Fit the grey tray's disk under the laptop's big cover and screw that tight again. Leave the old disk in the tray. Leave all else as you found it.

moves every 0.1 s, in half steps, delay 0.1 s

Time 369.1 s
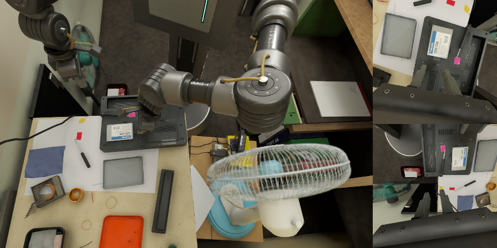C567 R433642348500600499543499410025e390542381 L476674322470595497488500599039e548580302

R503480531502430499500 L484508498499500503500
R503478531502428499500 L484506498499500503500
R503480531500430500500 L486506498500500504497
R502482530500438500500e497484523 L486506498
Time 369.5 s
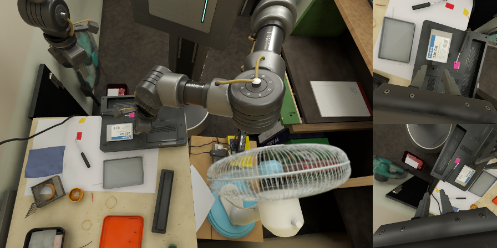C567 R433639354501600500578500437025e389540385 L474675321468595496488500599036e546582302

R502484523500448500500 L488506499
R501488517501460502500 L491504500499500503500
R500492511501476502500 L491504500
R501496506502488499500 L493504499
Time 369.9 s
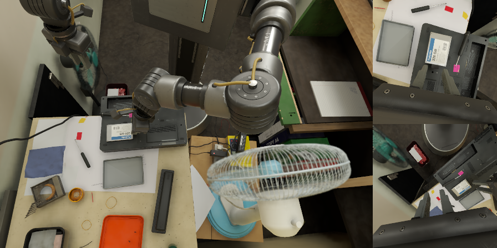C567 R433636359500600500595500468025e388537389 L471677321466594496488500599036e545584302

L493504499e495494502
R500500500500500500500 L495502498e495496502
L496500500501500502497e498498501
R502500499 L498500501e500500500
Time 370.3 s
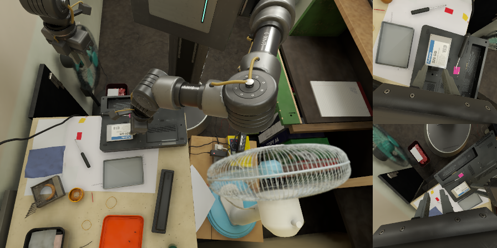C567 R433636359500600500595500469025e388537390 L470677321466594496488500599036e544583303

Le500502500
hold
hold
L500500500
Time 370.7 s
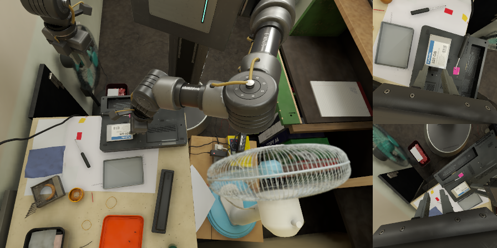C567 R434636359500600500595500469025e388537390 L470677321466594496488499599033e544584303

hold
hold
L502524504500498500500
L504546509500496500500
L504552509500496500500
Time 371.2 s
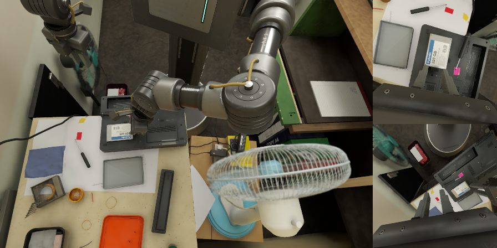C567 R434636359500600500595500469025e388537390 L470680321466594496488499599033e544585303

L502536504
L501524502
L501518502
L500512500
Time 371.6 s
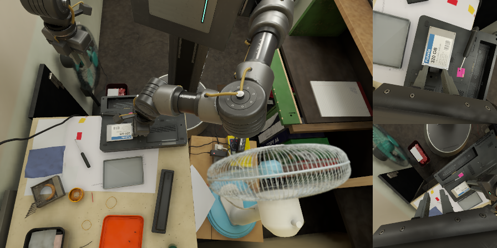C567 R434636359500600500595500469025e388537390 L470688322466594496486500599033e543593303

L500508500
hold
hold
hold
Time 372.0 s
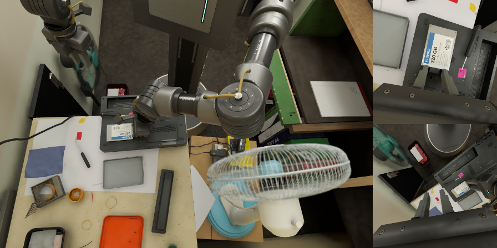C567 R434636359500600500595500469025e388537390 L470689322466594496486499599033e543593303

L500500500500500500481
hold
hold
hold
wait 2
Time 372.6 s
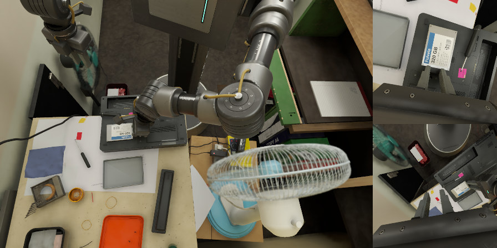C567 R434636359500600500595500469025e388537390 L470689322466594496486499599023e543594303

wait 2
L500492500
L500484500
L500468500e498468501
L500456500
L502446495498500496500
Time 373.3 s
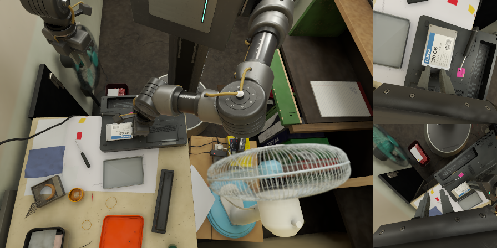C567 R434636359500600500595500469025e388537390 L470686322466594496486499599023e543591303

L506446480501500488500
L515452445503500472500
L524464408506498460500
L524484388504498470500
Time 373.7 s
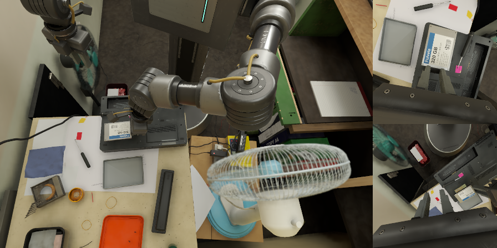C567 R434636359500600500595500469025e388537390 L472676317474597497486500599023e542581304

L519504382501498493500e509502496
L513528389496498520500e555526475
L509536404494498536500
L506532431493500534500
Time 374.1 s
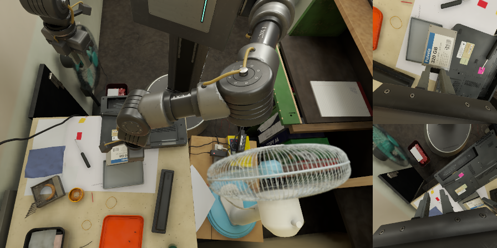C567 R433636359500600500595500469025e388537390 L476677293480598497485499599023e547582302

L501520458495500524500
L498508481
L498502495
hold
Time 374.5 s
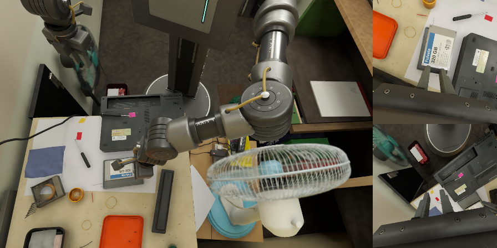C567 R434636359500600500595500469025e388537390 L476680285466594495485500599023e554587300

hold
hold
L500524500
L498546501
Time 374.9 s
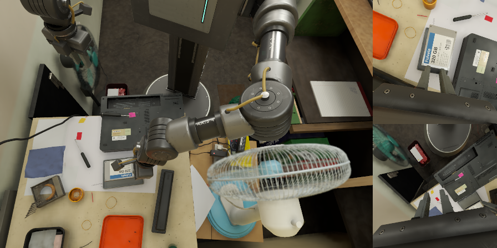C567 R434636359500600500595500469025e388537390 L476681285466594495485500599023e553588300

L499560503
L500552500499500503500
L502540499
L502530499
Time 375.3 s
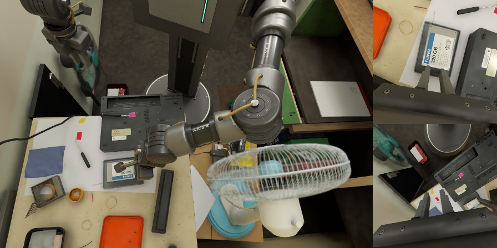C567 R434636359500600500595500469025e388537390 L476692285466594495485500599023e552596300

L500518500e492506501
L500510500e491502500
L500502500
hold
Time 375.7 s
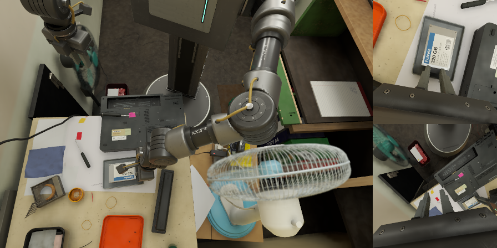C567 R434636359500600500595500469025e388537390 L476696285466594495485500599023e551597300

hold
hold
L500502500
L500506500
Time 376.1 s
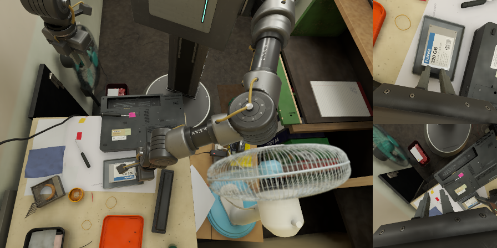C567 R434636359500600500595500469025e388537390 L476696285466594495485500599023e552597300

L500508500
L500508500
hold
L500498500
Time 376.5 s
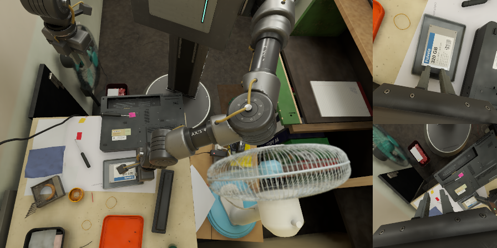C567 R434636359500600500595500469025e388537390 L476697285465594495485499599023e552598300

hold
hold
hold
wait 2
L500500500500500500511
